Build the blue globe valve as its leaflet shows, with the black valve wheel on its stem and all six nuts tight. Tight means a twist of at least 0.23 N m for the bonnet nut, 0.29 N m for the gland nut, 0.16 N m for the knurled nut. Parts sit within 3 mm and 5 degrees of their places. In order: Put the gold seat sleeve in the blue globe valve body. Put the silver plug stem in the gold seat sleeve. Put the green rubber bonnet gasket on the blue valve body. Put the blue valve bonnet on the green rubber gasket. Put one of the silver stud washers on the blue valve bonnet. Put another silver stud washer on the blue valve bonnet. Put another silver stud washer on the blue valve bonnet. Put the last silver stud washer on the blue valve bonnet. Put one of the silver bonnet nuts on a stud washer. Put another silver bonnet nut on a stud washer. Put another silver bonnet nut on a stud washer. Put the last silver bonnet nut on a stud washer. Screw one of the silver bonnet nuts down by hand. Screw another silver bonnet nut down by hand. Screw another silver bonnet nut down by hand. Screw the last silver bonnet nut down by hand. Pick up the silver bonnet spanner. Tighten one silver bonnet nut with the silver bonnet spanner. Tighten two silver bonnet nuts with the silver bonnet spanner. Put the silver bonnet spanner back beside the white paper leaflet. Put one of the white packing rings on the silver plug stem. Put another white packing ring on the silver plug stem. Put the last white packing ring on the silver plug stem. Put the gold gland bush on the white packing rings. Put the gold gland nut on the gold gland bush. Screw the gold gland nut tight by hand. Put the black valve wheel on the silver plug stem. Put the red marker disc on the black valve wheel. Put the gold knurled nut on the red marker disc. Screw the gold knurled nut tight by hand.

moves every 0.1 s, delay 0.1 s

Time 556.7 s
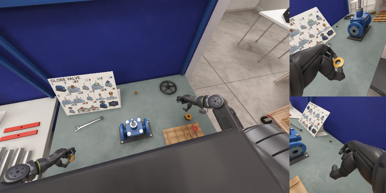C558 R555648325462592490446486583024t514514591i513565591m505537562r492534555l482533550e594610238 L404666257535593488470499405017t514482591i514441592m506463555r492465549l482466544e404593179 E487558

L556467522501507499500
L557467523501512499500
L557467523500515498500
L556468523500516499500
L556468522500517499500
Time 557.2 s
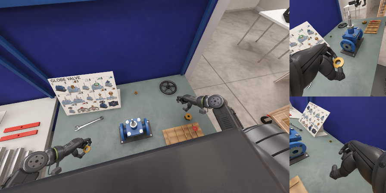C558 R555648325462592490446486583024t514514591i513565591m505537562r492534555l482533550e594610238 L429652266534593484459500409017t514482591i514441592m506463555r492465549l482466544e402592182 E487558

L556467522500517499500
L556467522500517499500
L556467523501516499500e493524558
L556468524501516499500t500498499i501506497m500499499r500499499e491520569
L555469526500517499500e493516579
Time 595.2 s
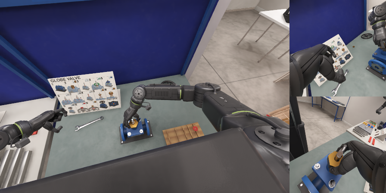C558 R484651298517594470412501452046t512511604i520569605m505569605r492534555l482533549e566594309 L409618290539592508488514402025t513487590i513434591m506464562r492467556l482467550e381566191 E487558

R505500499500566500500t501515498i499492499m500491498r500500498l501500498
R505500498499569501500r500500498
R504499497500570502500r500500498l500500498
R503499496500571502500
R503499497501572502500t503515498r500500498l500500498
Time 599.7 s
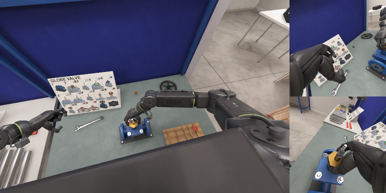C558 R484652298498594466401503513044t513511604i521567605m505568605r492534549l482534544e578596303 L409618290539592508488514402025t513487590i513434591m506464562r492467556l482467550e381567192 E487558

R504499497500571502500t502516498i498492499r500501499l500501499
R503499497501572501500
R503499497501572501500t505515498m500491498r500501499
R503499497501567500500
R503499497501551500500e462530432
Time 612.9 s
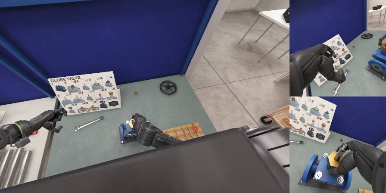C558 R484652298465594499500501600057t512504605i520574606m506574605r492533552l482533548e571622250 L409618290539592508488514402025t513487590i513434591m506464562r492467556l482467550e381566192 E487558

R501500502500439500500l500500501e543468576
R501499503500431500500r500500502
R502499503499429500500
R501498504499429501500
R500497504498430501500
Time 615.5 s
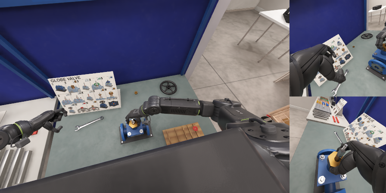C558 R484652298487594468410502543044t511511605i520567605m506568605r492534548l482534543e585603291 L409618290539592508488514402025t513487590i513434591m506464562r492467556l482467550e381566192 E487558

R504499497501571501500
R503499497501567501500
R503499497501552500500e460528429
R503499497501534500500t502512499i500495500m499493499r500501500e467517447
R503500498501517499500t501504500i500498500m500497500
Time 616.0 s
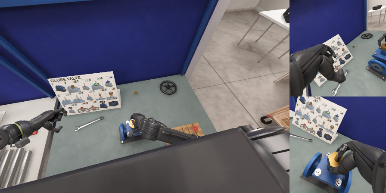C558 R484652298465593494486501599044t511511605i520567605m506568605r491535547l482535542e576621257 L409618290539592508488514402025t513487590i513434591m506464562r492467556l482467550e381566192 E487558

Rt500499500i500501500m501500500r500499500
R502500499t500498500m500501500r500499500
Rt500498500i499501500m500502500
Rt500498500i500502500m500502500
Rt500495500i500505500m500505500r500500501l500500501
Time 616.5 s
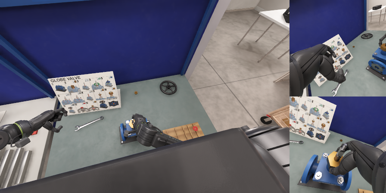C558 R484652298465594500501501600049t512508605i520569605m506570606r491535547l482535542e571623249 L409618290539592508488514402025t513487590i513434591m506464562r492467556l482467550e381566192 E487558

Rt500496500i500505500m500503500r500499503l500499503
Rt501498500i500503500l501497504
Rr500499505l500499503
R501499500500496500500r500500504l500500502
R501500501500478500500r500500503l500500501
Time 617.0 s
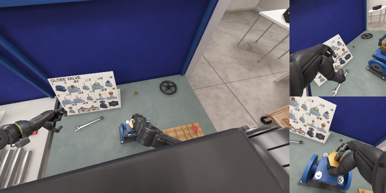C558 R484652298465594500501501600057t512505605i520574605m506574606r492533551l482533546e571623249 L409618290539592508488514402025t513487590i513434591m506464562r492467556l482467550e381566192 E487558

R500500502500456500500r500500502l500500501
R501500503500439500500r500500502l500500501
R501499503499431500500l500500501
R501498503499429501500l501500501
R501497504499429501500l501500501
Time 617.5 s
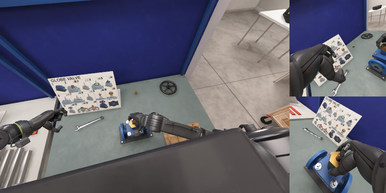C558 R483653298474594479441501581057t513505605i520575605m506574606r492533555l481533548e583615271 L409618290539592508488514402025t513487590i513434591m506464562r492467556l482467550e381566192 E487558

R500497504499430501500l500500501
R499497504499430501500t500502500i500497500m500497500l500500502
R498496502498431501500t500504500i500495500m500495500
R498496500498435501500t500504500i500495500m500495500
R498495499499453501500t500504500i500495500m500495500
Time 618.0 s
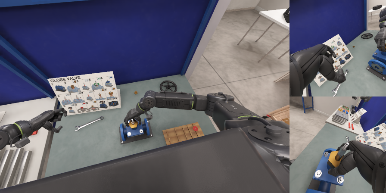C558 R484653298506594467401502487053t513506605i520572605m506571606r492533555l482533550e575598302 L409618290539592508488514402025t513487590i513434591m506464562r492467556l482467550e381566191 E487558

R499497499499473501500t500504500i500495500m500499500
R501498499500489500500t500499500i499500500m500499499
R502499499500499500500t500506500i499498500m500497499l500500499
R503499500500518500500t500512499i499495500m500494499r500500498l500500498
R503500500500539500500t501515498i500492499m499492498l501500498
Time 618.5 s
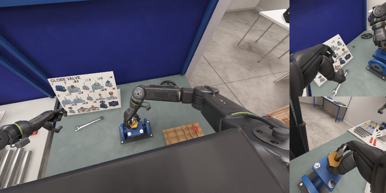C558 R484652298519594471415501447048t513509605i519569605m506569605r492533555l482533550e564596307 L410618290539592508488514402025t513487590i513434591m506464562r492467556l482467550e381566191 E487558

R504500500500556500500r500500497l501500498
R505500500500566500500t501515498i499491499m499490498l501500498
R505500498500570501500i499492499r500500498l500500498e544520452
R504500497500571502500r500500498l500500498e531534436
R504499497500571502500r500500498l500500498e514544421
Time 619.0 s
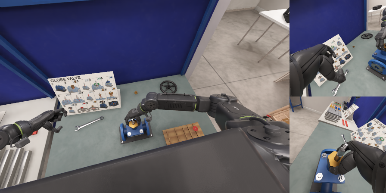C558 R484653298495594466403503523044t512511605i520568605m505568605r492533552l482533547e582600296 L409618290539592508488514402025t513487590i513434591m506464562r492467556l482467550e381566191 E487558

R504499497501572502500e494548413
R504499497501572501500t503515498r500500498l500501498e476545410
R503499497501568501500e461538416
R503499497501552500500
R502499497501533500500t502511499i499494500m500493499r500501499e469515454
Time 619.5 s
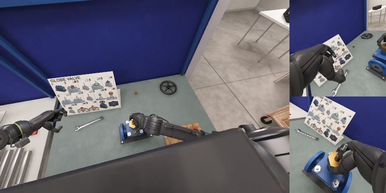C558 R484653298466593488471502596044t512511604i520567605m505568605r492533549l482534544e579619261 L409618290539592508488514402025t513487590i513434591m506464562r492467556l482467550e381566192 E487558

R502499498501516500500t501504500i500498500m500497500r500501500
Rt500499500i500501500m500501500r500500501
Rt500499500
Rt500498500i500501500m500502500
R501500499500501500500t500498500i500502500m500502500
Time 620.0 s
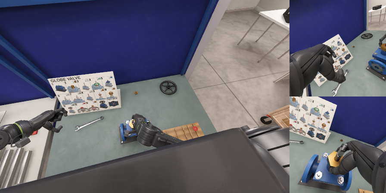C558 R484652298464593499500501600048t512509605i520569605m505570605r492534549l482534544e572622250 L409618290539592508488514402025t513487590i513434591m506464562r492467556l482467550e381566192 E487558

Rt500495500i500505500m500504500r500500501l500500501
Rr500500503l500500502
Rt501497500r500500503l500499502
Rt501499500r500500503l500499502
R501499500500496500500r500501503l501498503
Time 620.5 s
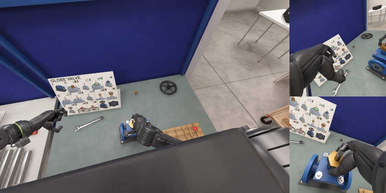C558 R484653298464593500501501600057t512504605i520574605m505574605r492533552l482534546e571623250 L409618290539592508488514402025t513487590i513434591m506464562r492467556l482467550e381566192 E487558

R501499501500477500500
R501500502500456500500r500500502
R501500503500439500500l500500501
R501499503500432500500
R501498503499429500500
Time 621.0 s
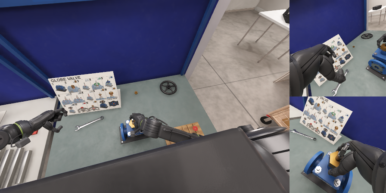C558 R484653298469594485459501591058t513504605i520575605m505574605r492534555l482532549e581618264 L409618290539592508488514402025t513487590i513434591m506464562r492467556l482467550e381566192 E487558

R501498504499429501500l500500501
R500497504499429501500
R499497504499430501500t500502500i500497500m500497500l500501501
R498496502499431501500t500505500i500495500m500495500
R497496500498435501500
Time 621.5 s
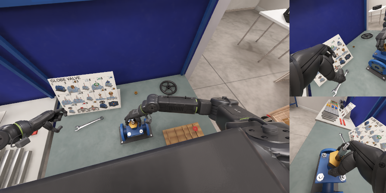C558 R484654298500594466400502508057t513504605i520574605m505574605r492534555l482532550e579599298 L409618290539592508488514402025t513487590i513434591m506464562r492467556l482467550e381566191 E487558

R498496499498453501500t500504500i500495500m500495500
R499496499499473501500t500504500i500495500m501500500
Rt500501500i499500500m501500500
Rt500506500i499498500m500497499r500500499l500500499
R502499499t500512499i499495500m500494499r500500498l500500498
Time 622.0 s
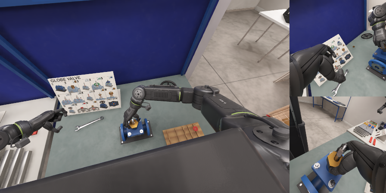C558 R484652298519594471415501447048t513509605i520569605m506570606r492534555l482533550e565596307 L410619290539592508488514402025t513487590i513434591m506464562r492467556l482467550e382566191 E487558

Rt501515498i500492499m500492498r500500497
Rl501500498
Rt501515498i499491499m500491499r500500498l501500498
Rr500500498
R501499499500503500500i499492499r500500498l500500498
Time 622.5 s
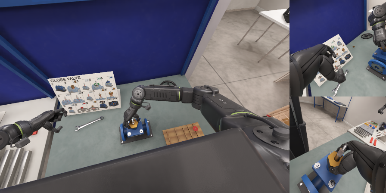C558 R484652298519594471415501447044t513511605i520567605m506568605r492534552l483533547e564596307 L409618290539592508488514402025t513487590i513434591m506464562r492467556l482467550e381566191 E487558

R502500500500519500500r500500498l500500498
R503500500500538500500
R505500500500556500500r499500498l500500498
R505500500500566500500
R505500498500570501500
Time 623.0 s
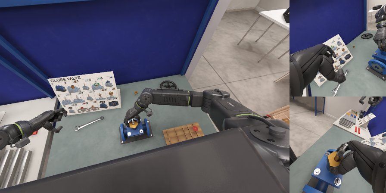C558 R484653298505594466400502491044t513511605i520567605m506568605r492533549l482533544e574597303 L409618290539592508488514402025t513487590i513434591m506464562r492467556l482467550e381566191 E487558

R504500497500571502500e531534437
R504500496500571502500r500501499l500501499
R504500497500572502500
R504500497501571501500
R503500497501567500500
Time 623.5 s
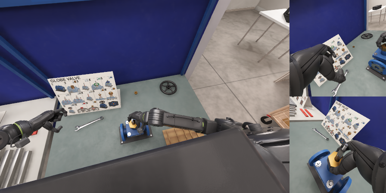C558 R484653298472593479444502583044t511511605i520567605m506568606r492534548l482534543e585611277 L409618290539592508488514402025t513487590i513434591m506464562r492467556l482467550e381566191 E487558

R503500497501552500500t503516498m499491498r500501500l500501500
R502500497501534500500t502512499i499494500m499493499
R502500498t501504500i500498500m500498500
R502500499500507499500t500499500i500501500m501500500r500499500l500499500
R502500499t500499500m501501500
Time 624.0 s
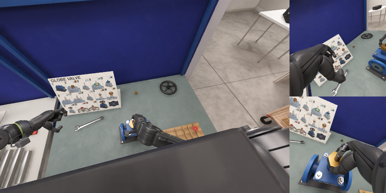C558 R484653298464593499500501600046t512510605i520568605m505569606r492535548l481535543e573622252 L409618290539592508488514402025t513487590i513434591m506464562r492467556l482467550e381566192 E487558

Rt500498500i500502500m500502500
R501500499500500500500t500498500i500502500m500502500
R501500499t500495500i500505500m500505500r500500501l501500501
Rt501496500m500504500r500500503l500500502
Rr500500506l500499502
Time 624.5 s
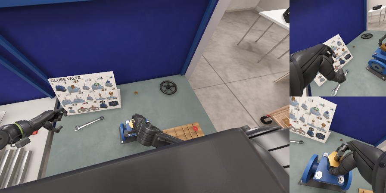C558 R484653298465594499501501600055t511506605i521573605m506573606r492534548l482534544e572622251 L409618290539592508488514402025t513487590i513434591m506464562r492467556l482467550e381566192 E487558

Rl501499505
R501499500500496500500m499500500l501499504
R501500501500478500500i499500500r500500502
R500500502500456500500l500500502
R500500503500439500500r500500501
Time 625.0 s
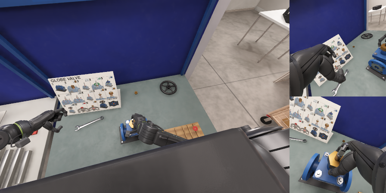C558 R484653298466594494486501599058t512504605i520574605m505575606r492534554l482533549e574622254 L409618290539592508488514402025t513487590i513434591m506464562r492467556l482467550e381566192 E487558

R501499503500431501500r500500501
R501498503499429501500
R501497503499429501500
R500497504499430501500
R499496504499430501500t500502500i500498500m500497499
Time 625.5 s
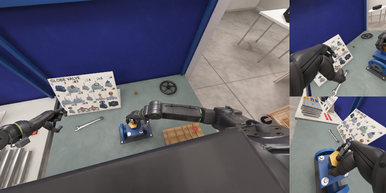C558 R484654297489594468408502538058t512504605i520574605m505575606r492533555l482533550e584605287 L409618290539592508488514402025t513487590i513434591m506464562r492467556l482467550e381566191 E487558

R497496502499431501500t500508500i500495500m500495499
R497496500498435501500t500504500m500495500
R498496499498453501500t500504500i500495500m500495500
R499496498499473501500t500504500i500495500m501500500
Rt500500499i501500500m501500500
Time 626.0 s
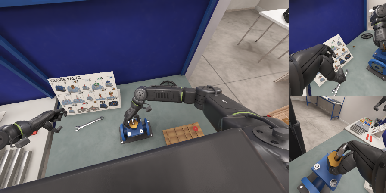C558 R484653298518594470413501452048t513509605i520570605m505570605r492533555l482533550e567596307 L409619290539592508488514402025t513487590i513434591m506464562r492467556l482467550e382566191 E487558

R502499499500499500500t500506500i500498500m500497500r500500499l500500499
R502500500500518500500t501512499i500496500m500494499r500500498l500500498
R503500500500538500500t501515498i499493499m500493498r500500497l501500498
R504500500500556500500l501500498
R505500499500566500500t501516498i499492499m499491499r500500498l501500498
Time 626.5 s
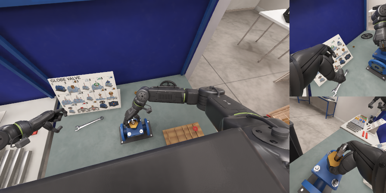C558 R484653298511594467404502472045t513511604i520568605m506569605r492533553l482533548e569596306 L409618290539592508488514402025t513487590i513434591m506464562r492467556l482467550e381566191 E487558

R505500498500570501500r500500498e545521453
R504500497500571502500r500500498l500500498e532535437
R503500497500571502500r500500498e515545422
R503500497500572502500
R503500497501572501500t503515498m500491498r500501498l500501498e477547411
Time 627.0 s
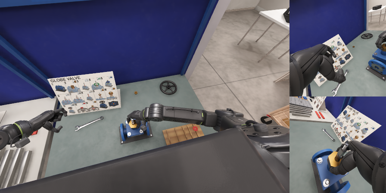C558 R484653298477594473427502569044t511511604i520568605m505569605r492533550l482533545e585606285 L409618290539592508488514402025t513487590i513434591m506464562r492467556l482467550e381567191 E487558

R503500497501568500500
R503499497501552500500
R502499498501533500500t502512499i499494500m500493499e471516455
R502499498501516500500t500504500i500498500m500498500
Rt500499500i500501500m500501500l500500501
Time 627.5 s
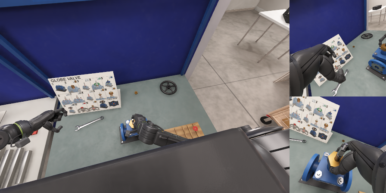C558 R484653298464593498498501600045t512511604i520568605m505569605r492534548l482534544e574621254 L409619290539592508488514402025t513487590i513434591m506464562r492467556l482467550e381566192 E487558

R502500499t500499500m500501500
Rt500498500i500502500m500501500
Rt500498500i500502500m500502500
Rt500495500i500505500m500505500r500500501
Rt501496500i499504500m500504500r500500503l500499502
Rm500502500l501498503
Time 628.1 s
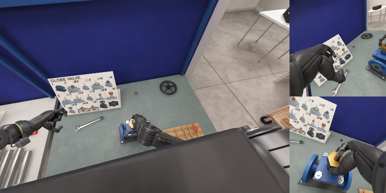C558 R484653298464593499501501600053t512507605i521572605m505573606r492534549l482534545e572622252 L409618290539592508488514402025t513487590i513434591m506464562r492467556l482467550e381566192 E487558

hold
R501499500500497500500r500500502l500500501
R501500501500478500500l500500501
R500500502500456500500r500500502l500500501
R500500502500439500500l500500501
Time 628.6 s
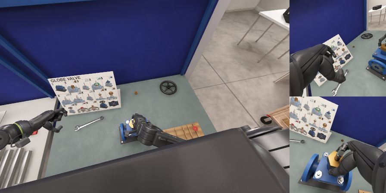C558 R484653298465594497493501600058t512504605i520575605m505575606r492534553l482532548e574622254 L409618290539592508488514402025t513487590i513434591m506464562r492467556l482467550e381566192 E487558

R501499503500432500500r500500502l500500501e533456588
R501498503499429500500
R501497504499429501500l500500501
R500497504498429501500e480455575
R499497504499430501500l500501501
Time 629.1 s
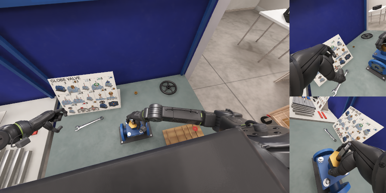C558 R483654297486594470412502548058t513504605i520575605m505575606r492534555l482532549e584605288 L409619290539592508488514402025t513487590i513434591m506464562r492467556l482467550e380566191 E487558

R497496502499431501500
R497495500498435501500
R498495499498453501500
R499496499499473501500
hold
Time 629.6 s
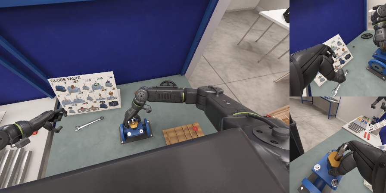C558 R484653298517594470411502455058t513504605i520575605m505575606r492534555l482533550e566596307 L409619290539592508488514402025t513487590i513434591m506464562r492467556l482467550e381566191 E487558

R502499499500496500500
hold
hold
hold
hold
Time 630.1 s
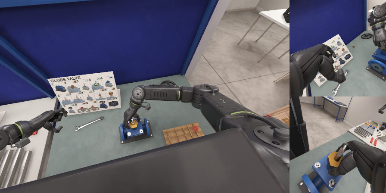C558 R484653298520594471416501446058t513504605i520575605m505575606r492534555l482533550e563595308 L409618290539592508488514402025t513487590i513434591m506464562r492467556l482467550e381566191 E487558

hold
R501500498500489500500e488496505
R501500498500480500500t500502500i500498500m500497500e478490512
R500499499500481500500t500508500i500492500m500492500e479487513
Rt500512500i500489500m500488500
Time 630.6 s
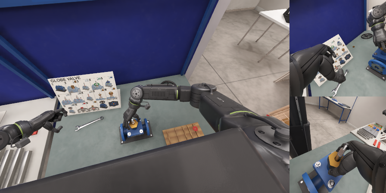C558 R484653298523594474422501438057t513505605i520574605m505574606r492534555l482533550e560594310 L409618290539592508488514402025t513487590i513434591m506464562r492467556l482467550e381566191 E487558

Rt500511500i500489500m500489500
Rt500510499i500498500m500496499l500500499
Rt501527494i499491498m499489496r499500498l500500498
Rt503541486i498483496m499481493
Rt503540486i498481496m500480493r500500498l501500498
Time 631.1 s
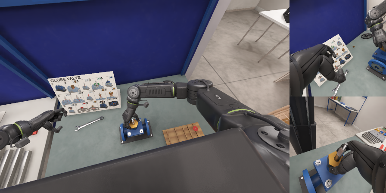C558 R484653298525594476428501431045t513511605i520568606m505568606r492534554l482533549e558592312 L409618290539592508488514402025t513487590i513434591m506464562r492467556l482467550e381566191 E487558

Rt503542484i498477495m500476492r500500498l501501498
Rr500500498
Rt502539486i499479496m500477493r500500498l500500498
Rt501531491i499484497m500482495r500500498l500500498
Rr500500498
Rt501534490i498483497m499481495r500500498l500500498
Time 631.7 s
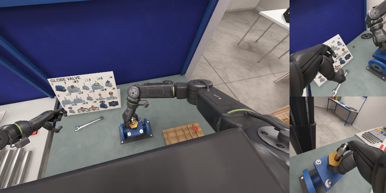C558 R484653298525594476428501431043t513511605i520567605m505568605r492534550l482534545e557592312 L409618290539592508488514402025t513487590i513434591m506464562r492467556l482467550e381566191 E487558

R501499499500501500500t502538487i498481496m499479493r500501498
R501499500500507500500t501531491i499485497m500483495l500501498
R501499500500514501500t500527493i499487498m500485496r500501499e514498499
R501499500500519501500t501527493r500501499
R502499500500521501500t502530492i498486497m500484495
R502499500500522500500t502531492r500501499
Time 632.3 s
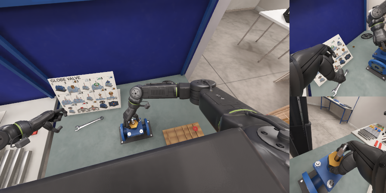C558 R484653298521594473419501441044t512511604i521566605m505568605r492535548l482535543e561591311 L409618290539592508488514402025t513487590i513434591m506464562r492467556l482467550e381566191 E487558

R502499500500522500500t503532491i498485497m500483495
R502499500500522500500
R502499500500521501500
R502499501500521501500
R502499500500521501500t505534490i498484497m499481494
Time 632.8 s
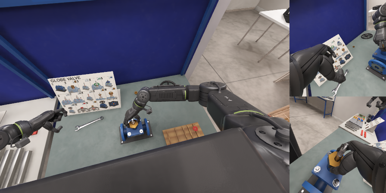C558 R484653298512594467404502471043t511511604i520566605m506568605r492536547l482535543e571592309 L409618290539592508488514402025t513487590i513434591m506464562r492467556l482467550e381566191 E487558

R502499500499522501500
R502499500500522501500t506538487i497482496m499479493
R502499500500522500500t507541485i497479495m499477492
R502499500500521501500t507543484m498476492e514501492
R502499500500517501500
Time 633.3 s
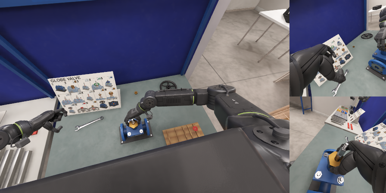C558 R484653298500594465400502503043t511512604i521566605m507568605r492536547l482535543e578593305 L409618290539592508488514402025t513487590i513434591m506464562r492467556l482467550e381566192 E487558

R502499500500512501500t508542484m498477492
R502499501500509500500t509540485i497480495
R502499501500508500500t510538487i497481496m499478493
R502499501500508501500t510537488i497482496m499479493
R501500500500498500500
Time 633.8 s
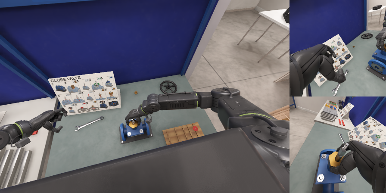C558 R484653298494594466402502521042t510512604i520566605m505568606r492536547l482535543e582594303 L409619290539592508488514402025t513487590i513434591m506464562r492467556l482467550e381566192 E487558

hold
hold
hold
hold
Rt504520497i499491499m500489498
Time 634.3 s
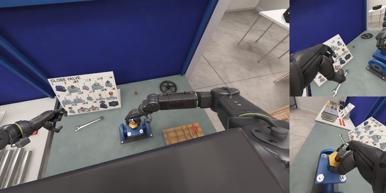C558 R484653298495594465402501519043t512512604i520566605m505568605r492536547l482535543e581593303 L409619290539592508488514402025t513487590i513434591m506464562r492467556l482467550e381566192 E487558

Rt500499500i500499500m500499500
Ri500501500m500501500
Rt500499500i500502500m500501500
R502499499t500499500i500502500m500502500
Rt501498500i500502500m500502500
